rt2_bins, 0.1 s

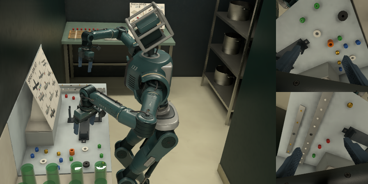R 399 -310 194, 11 9 -99, -62 78 0, 91. L 380 305 175, 12 -13 -98, 71 71 -1, 91. Base. Camera 311 1460 1043, -13 -86 -50, -99 12 6

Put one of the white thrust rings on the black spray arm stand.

0 138 126 113 125 133 105 134 128 123 106 125 126 115 136 128 128 128
